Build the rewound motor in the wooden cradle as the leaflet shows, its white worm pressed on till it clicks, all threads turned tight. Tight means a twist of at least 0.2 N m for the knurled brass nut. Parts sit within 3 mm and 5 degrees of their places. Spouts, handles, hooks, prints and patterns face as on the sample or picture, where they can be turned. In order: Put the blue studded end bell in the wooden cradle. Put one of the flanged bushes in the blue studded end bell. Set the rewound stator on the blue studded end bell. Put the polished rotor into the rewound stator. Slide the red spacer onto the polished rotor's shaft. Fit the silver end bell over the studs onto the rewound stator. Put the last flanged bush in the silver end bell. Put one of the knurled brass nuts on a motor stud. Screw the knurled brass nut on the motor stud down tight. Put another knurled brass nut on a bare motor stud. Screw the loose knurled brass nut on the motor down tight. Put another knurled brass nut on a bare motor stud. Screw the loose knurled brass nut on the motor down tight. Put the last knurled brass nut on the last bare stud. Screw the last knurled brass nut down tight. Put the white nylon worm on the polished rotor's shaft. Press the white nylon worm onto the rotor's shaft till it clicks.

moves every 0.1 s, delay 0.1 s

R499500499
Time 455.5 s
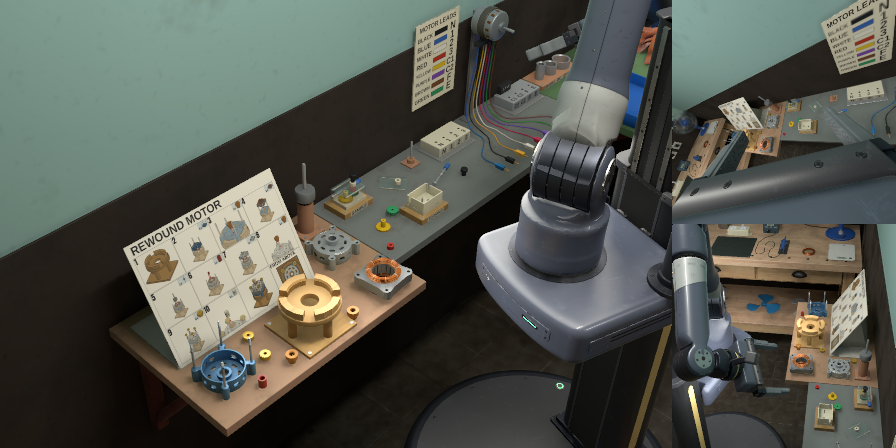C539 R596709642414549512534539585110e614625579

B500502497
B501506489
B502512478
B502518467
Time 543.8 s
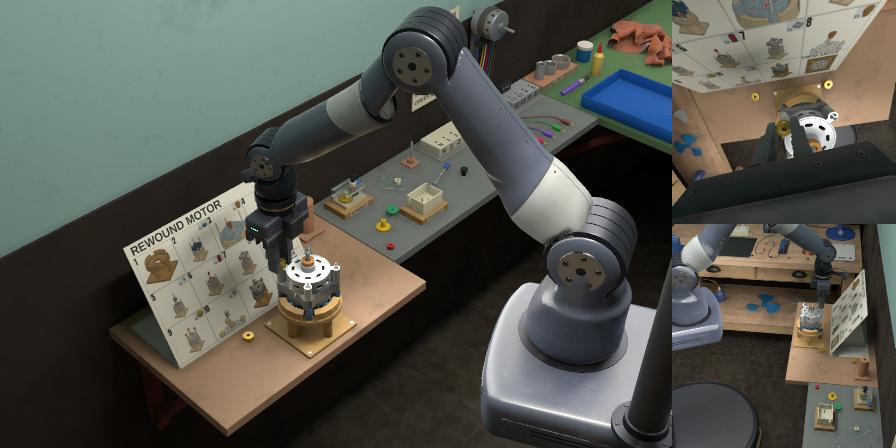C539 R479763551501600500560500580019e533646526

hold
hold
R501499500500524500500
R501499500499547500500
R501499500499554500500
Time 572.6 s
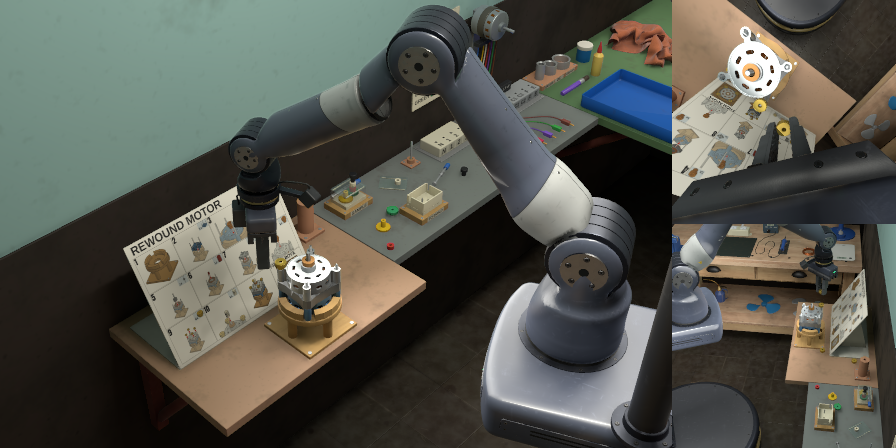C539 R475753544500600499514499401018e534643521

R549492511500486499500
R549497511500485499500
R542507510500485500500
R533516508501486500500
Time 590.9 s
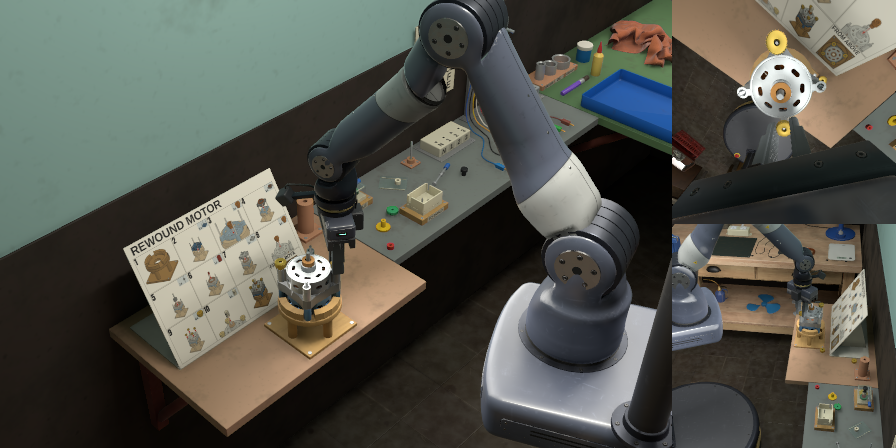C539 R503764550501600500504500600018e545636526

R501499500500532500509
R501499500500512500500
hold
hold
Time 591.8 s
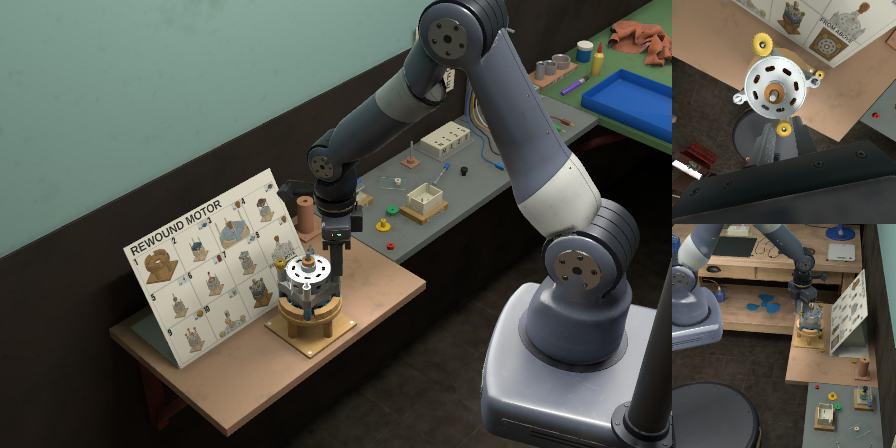C539 R503764550501600500477501597027e545636526

R501500500500445501500
R501500500500445500500
R500499500500445500500
R500499500500445500500
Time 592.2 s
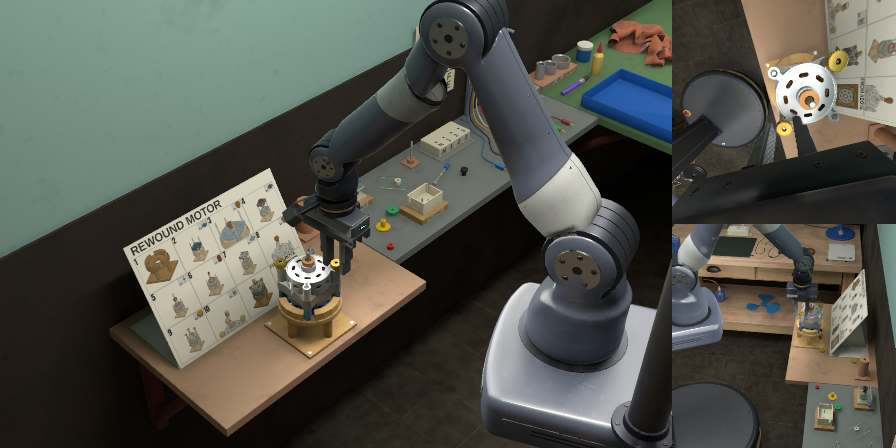C539 R503764550501600500412501548027e545636526

R501500500500445500500
R501500500500445500500
R501499500500445501500
R501499500500445501500
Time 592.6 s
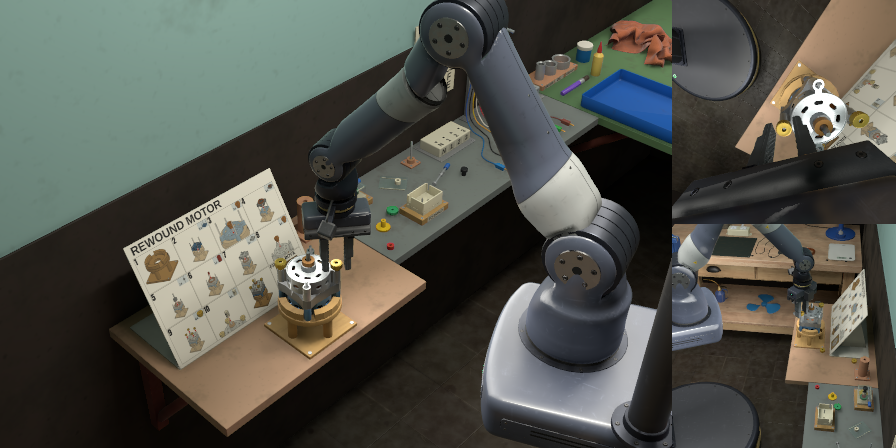C539 R503764550500600500405500468027e545636526

R501500500501444500500
R500500500501445500500
R500499499500446500500
R501499500500445500500
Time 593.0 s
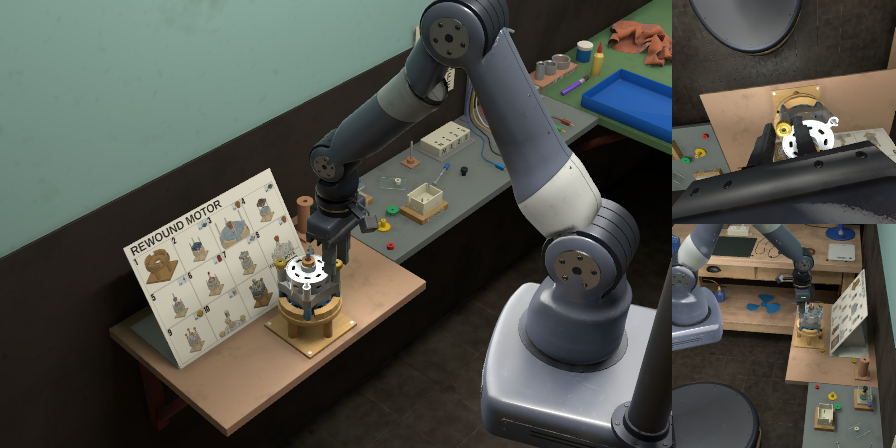C539 R503764550500600500451500413027e545636526

R501499500500445500500
R501500500500445500500
R500500500500445500500
R500499500501445500500
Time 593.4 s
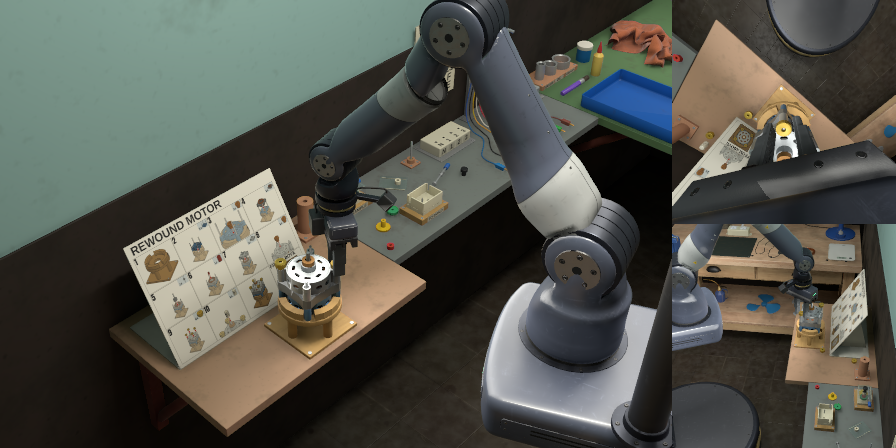C539 R503764550500600499542499409027e545636526

R501499500501445501500
R501500500500445500500
R501500500500445500500
R501499500500445500500
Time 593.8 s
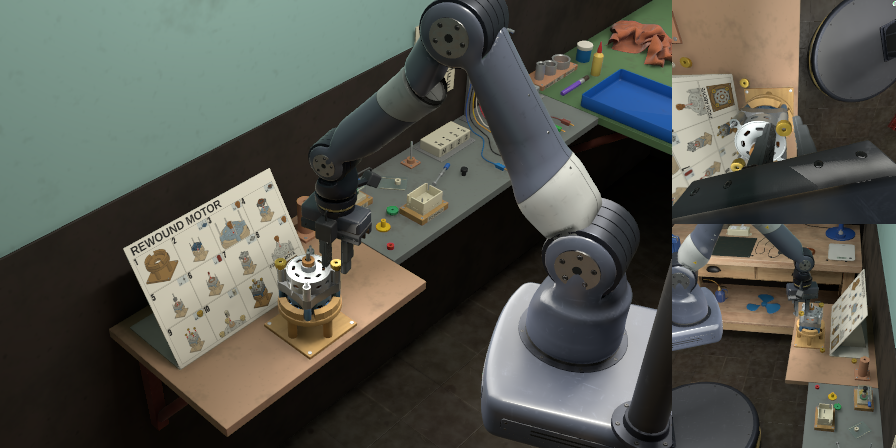C539 R503764550501600499596499471027e545636526

R501499500500446500500
R500500500500446500500
R500500500500444501500
R501499500500449501500
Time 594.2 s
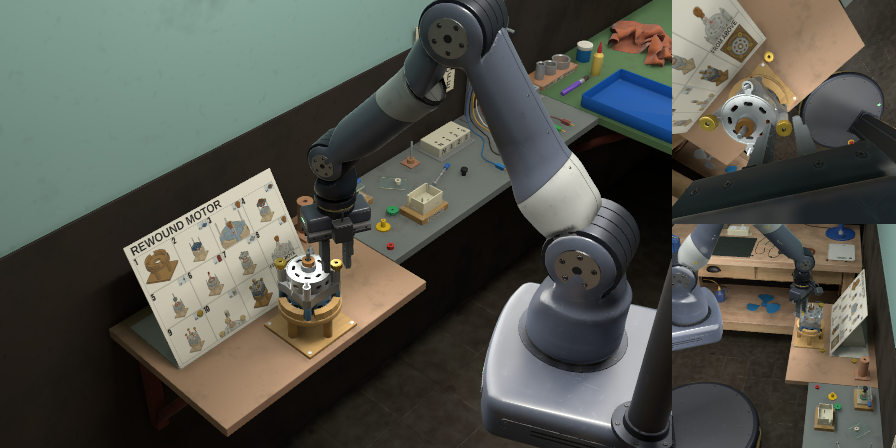C539 R503764550501600499585500552027e545636526

R501499500500469500500
R501500500500488500500
hold
R501499500500501500482
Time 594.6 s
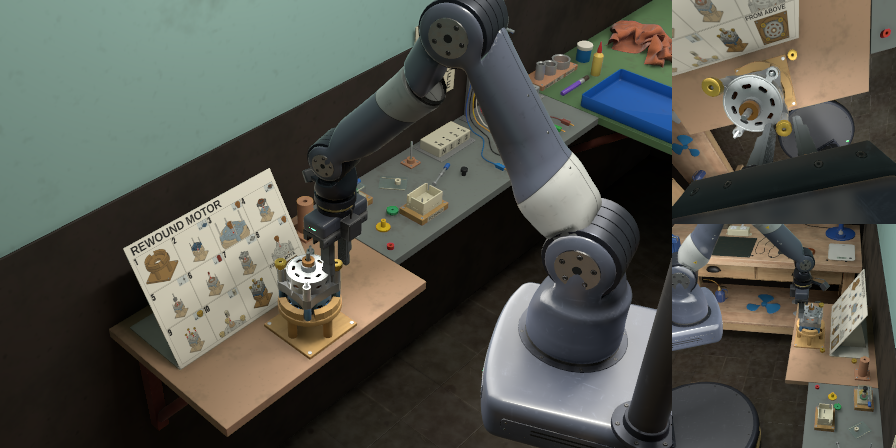C539 R503764550501600499567500574027e545636526

hold
hold
hold
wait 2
R500500500500523500500
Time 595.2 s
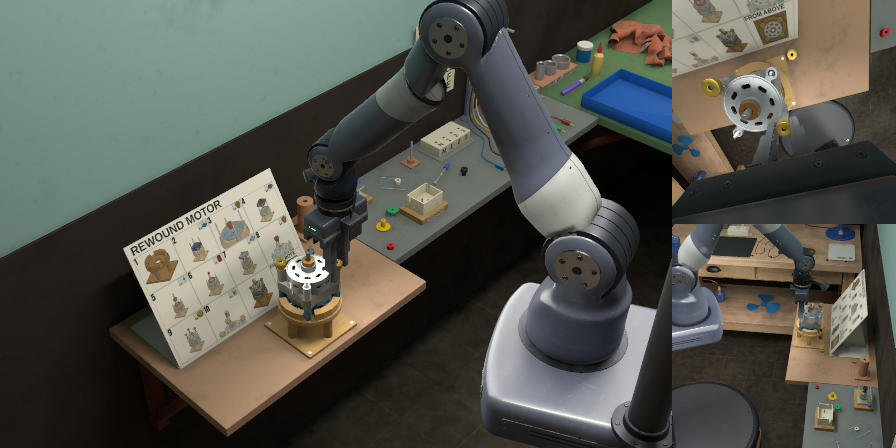C539 R503764550501600499568500573018e545636526

R500500500500546500500
R500500500500554500500
R500500500500555500500
R500500500500555500500
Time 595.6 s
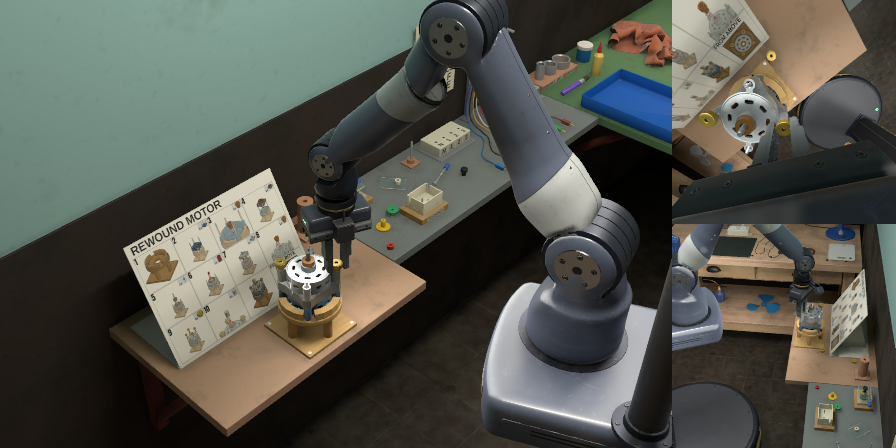C539 R503764550501600499599499516018e545636526

R501500500500554500500
R501500500500555500500
R501500500500555500500
R501500500500555500500
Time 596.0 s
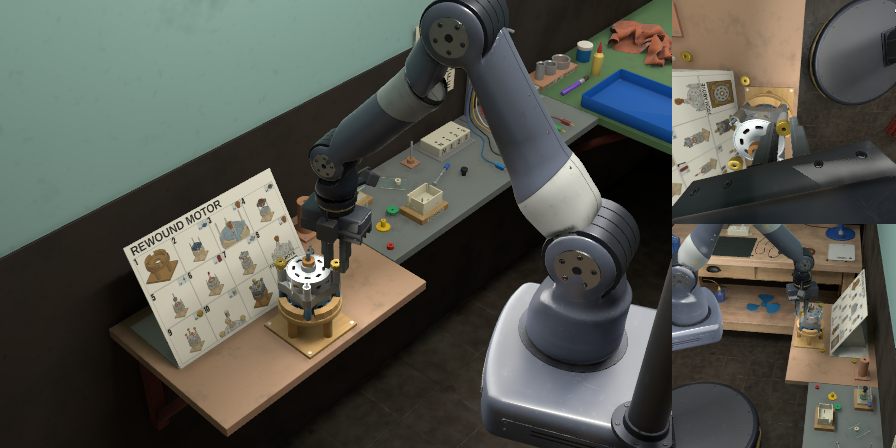C539 R503764550500600499578499438018e545636526

R501500500499554500500
R501500500499556500500
R501500500499556500500
R501500500499555500500
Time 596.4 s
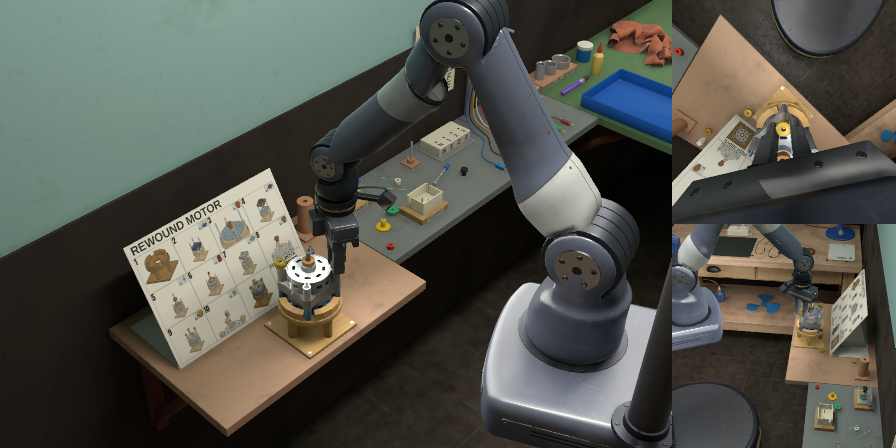C539 R503764550500600500506500400018e545636526

R501500500499554500500
R501500500499555500500
R501500500499556500500
R501500499499555500500
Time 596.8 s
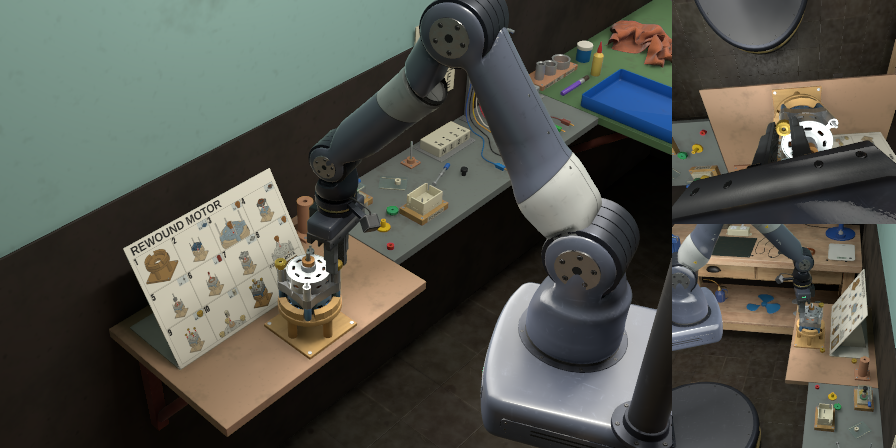C539 R503764551500600500430501429018e545636526

R501500499499554501500
R501500499499555501500
R501500499499555501500
R501500499499556501500
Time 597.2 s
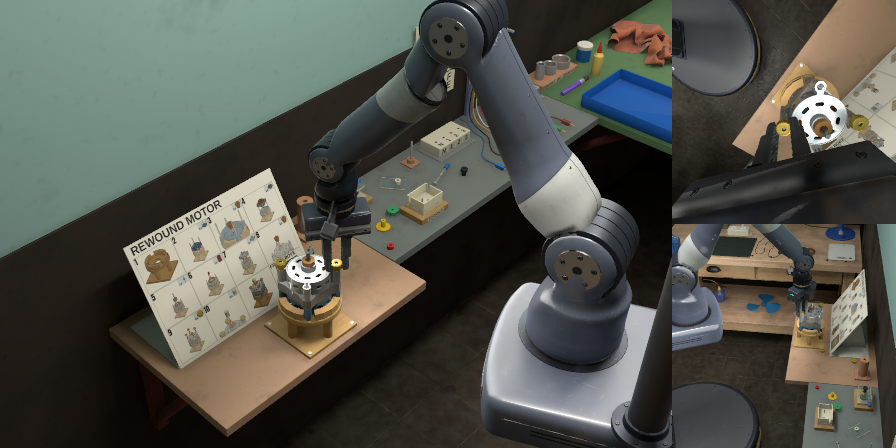C539 R503764551501600501400501504018e545636526

R501500499499555501500
R501500500500556500500
R501500500500556500500
R501500500500557500500
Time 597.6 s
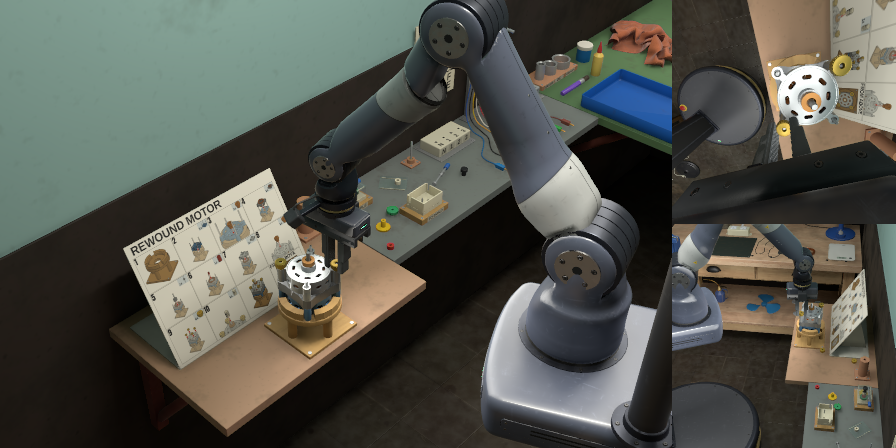C539 R503764550501600500427501569018e545636526

R501500500500557500500
R501500500500556500500
R501500500500554500510
R501500500500535500509
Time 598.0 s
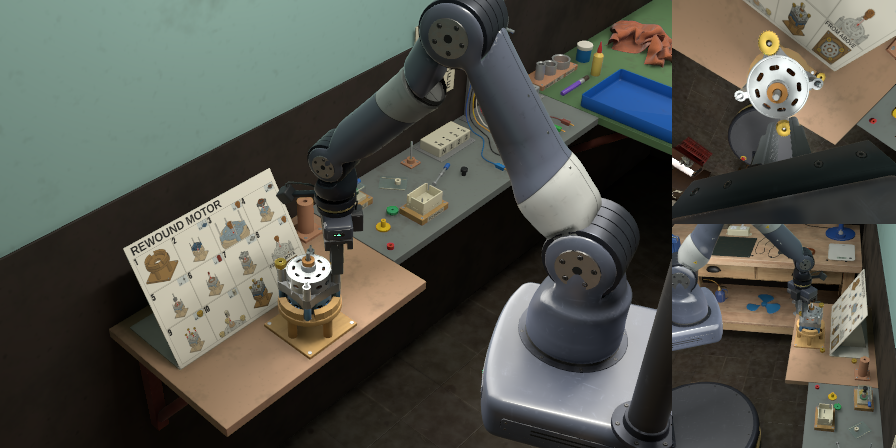C539 R503764550501600500510500599018e545636526

hold
R500499500500503500500
hold
hold
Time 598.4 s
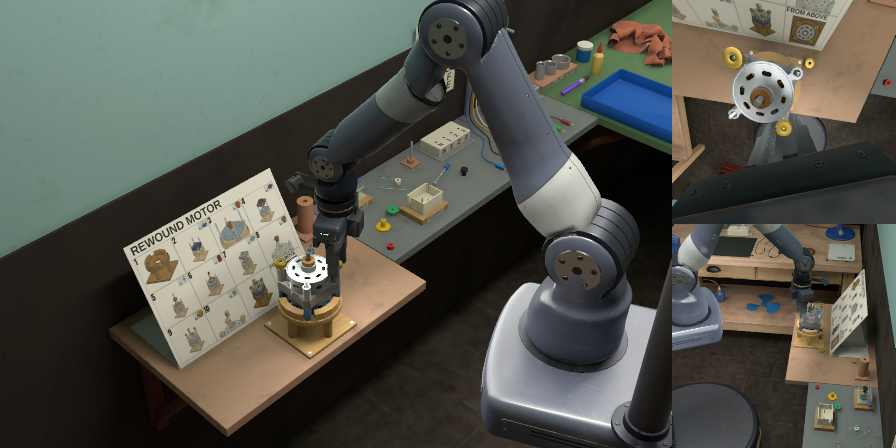C539 R503764550502600500531500595027e545636526

hold
R501500500500479501500
R501500500500457501500
R501499500500449500500
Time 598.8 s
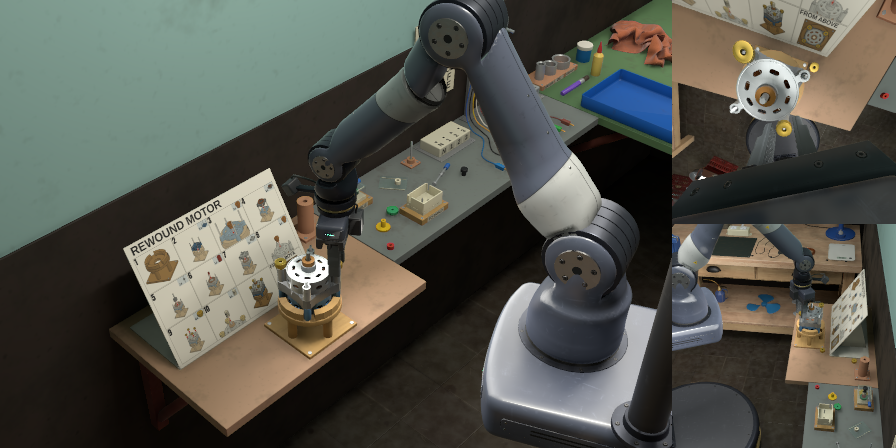C539 R503764550501600500509500600027e545636526

R500499500500448500500
R500499500500448500500
R501500500500449500500
R501500500500449500500
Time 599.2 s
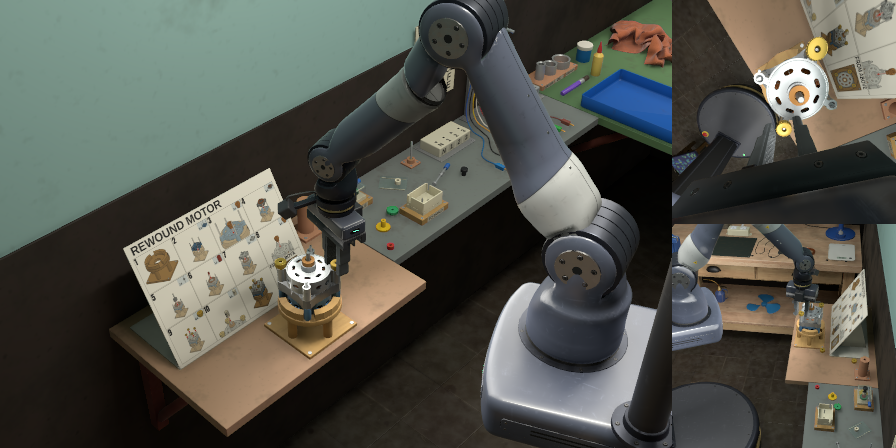C539 R503764550501600500429501570027e545636526

R501500500500449500500
R501499500500449501500
R500499500500448501500
R500499500501448500500
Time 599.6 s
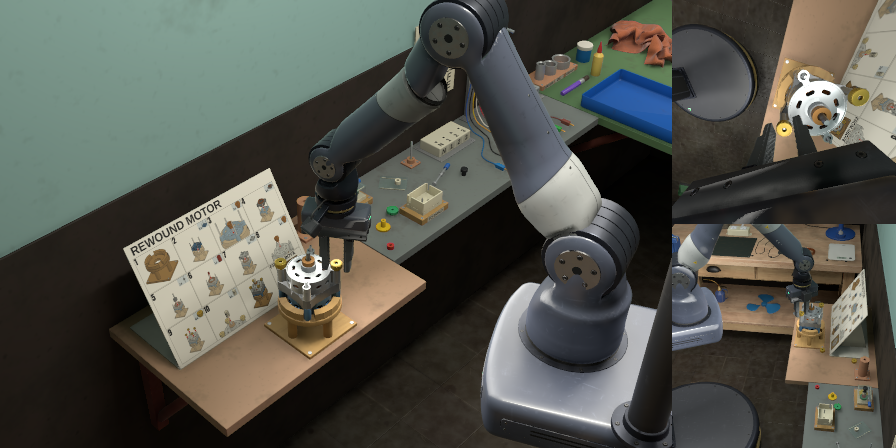C539 R503764550500600500400500499027e545636526

R501500500501449500500
R501500500500449500500
R501499500500448500500
R500499500500448500500
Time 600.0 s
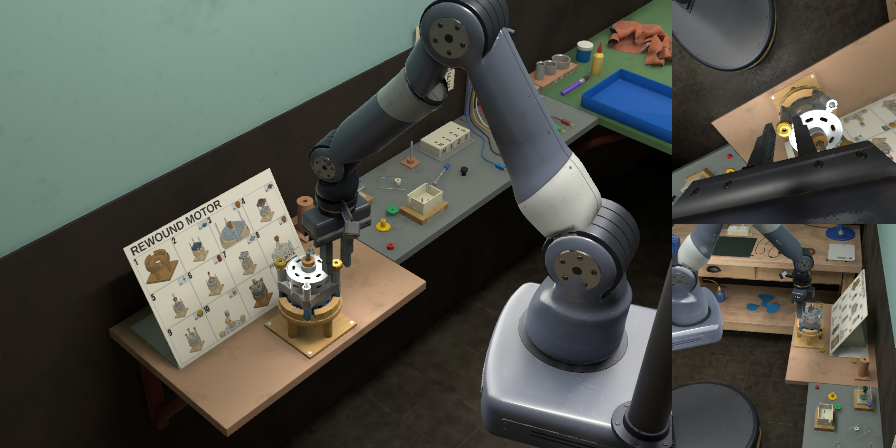C539 R503764550500600500430500429027e545636526

R500500500500449500500
R501500500500449500500
R501499500500448500500
R501499500500448500500
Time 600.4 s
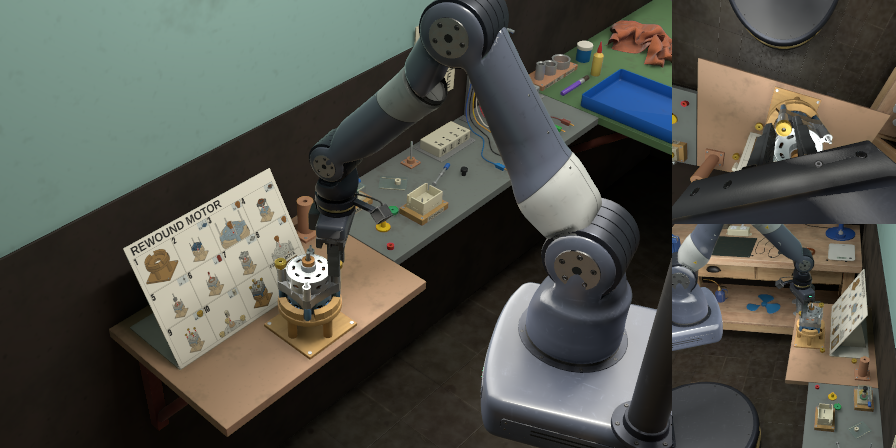C539 R503764550500600499501499400027e545636526

R501500500501449500500
R501500500501449500500
R501499499500448500500
R500499500500448500500
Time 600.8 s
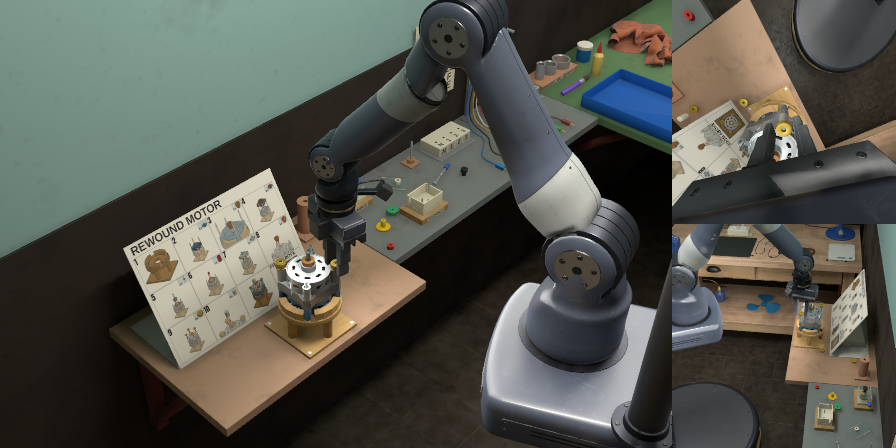C539 R503764550501600499571499430027e545636526

R500500500500453501500
R501500500500471500500
R501499500500490500500
hold
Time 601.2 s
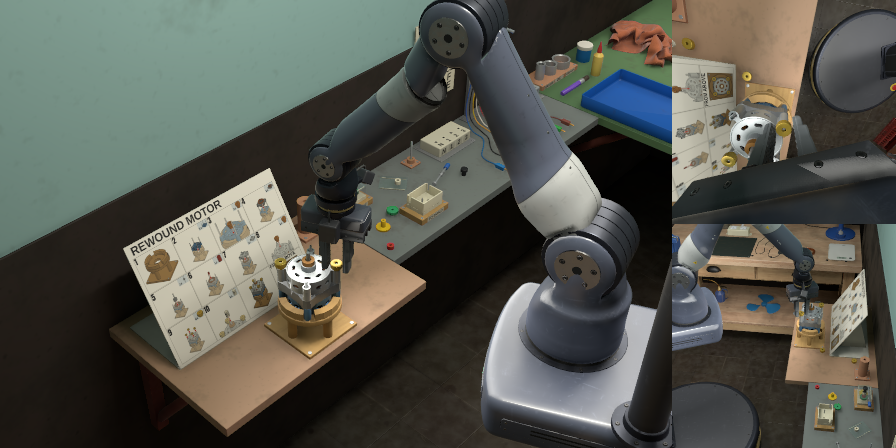C539 R503764550501600499595499468027e545636526

R501500500500500500482
hold
hold
hold
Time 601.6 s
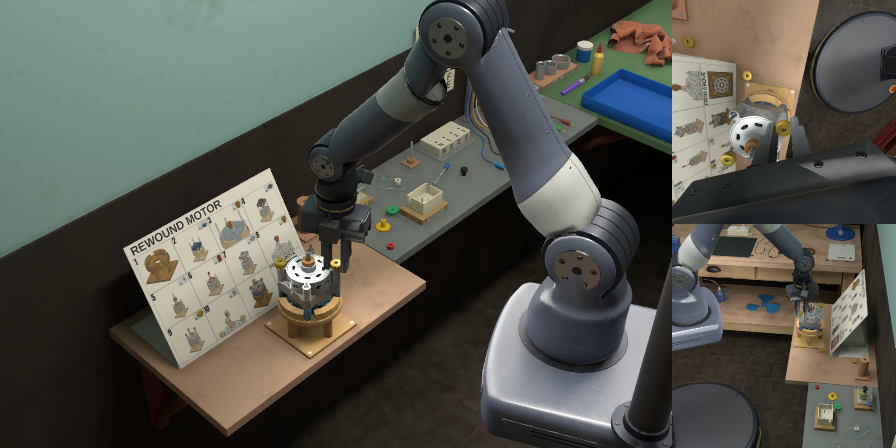C539 R503764550501600499595499469019e545636526

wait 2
R501499500500520500500
R501499500500539500500
R501499500500548500500
R501499500500548500500
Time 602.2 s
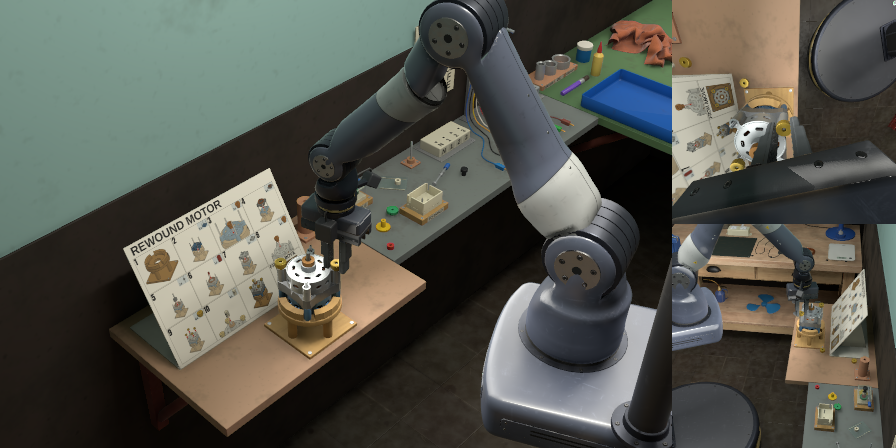C539 R503764550500600499577499437020e545636526

R501499500500548500500
R501499500499549500500
R501499500499550500500
R501500500500548500500
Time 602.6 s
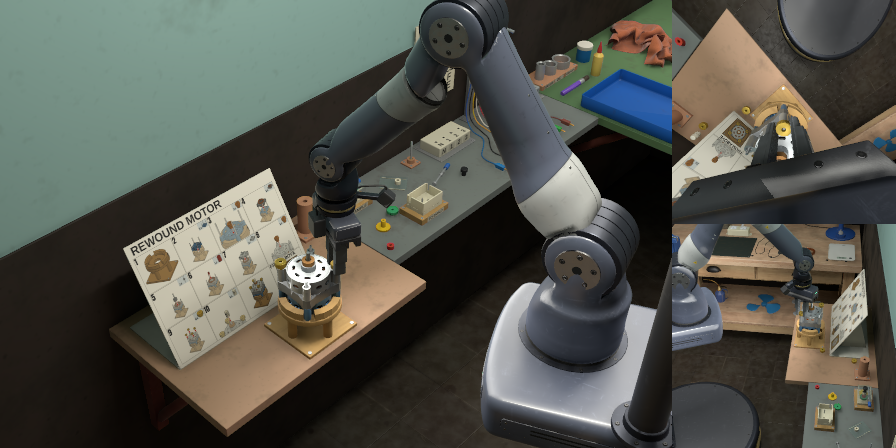C539 R503764550500600499518499402020e545636526

R500500500500544500500
R500500500500538500500
R501500500500533500500
R501500500500526500500
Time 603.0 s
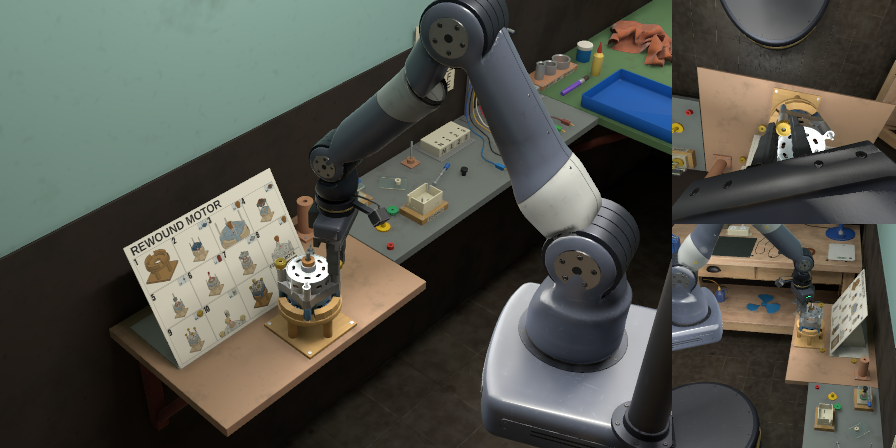C539 R503764550500600500459500409020e545636526

R501499500500515500500
R500499500500506500500
hold
hold
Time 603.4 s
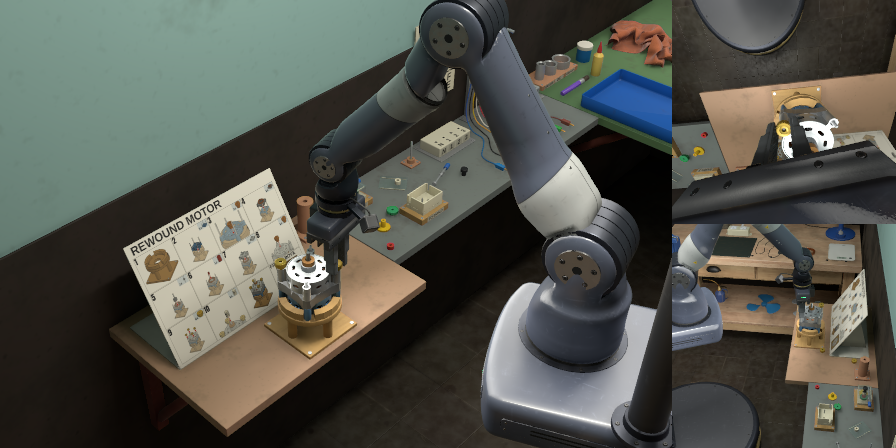C539 R503764550500600500444500417019e545636526

R500499500500511501500
R500499500500521501500
R501499500500519500500
R501500500499512500500
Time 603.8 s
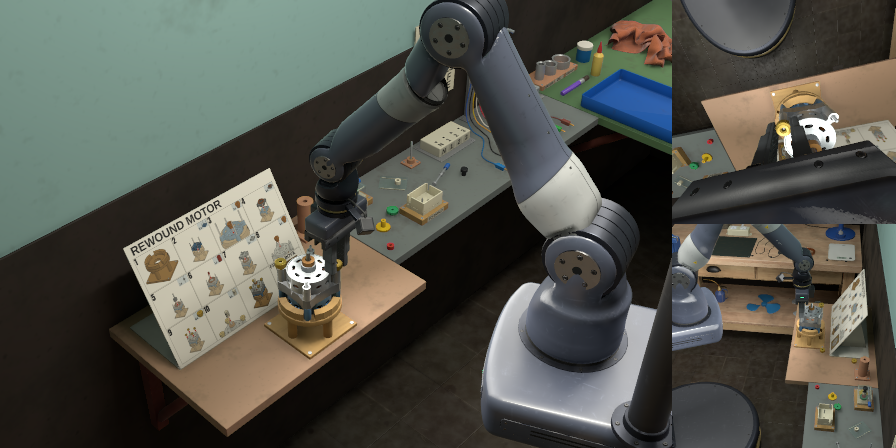C539 R503764550500600500430500429019e545636526

R501500500499507500500
R501500500500504500512
hold
hold
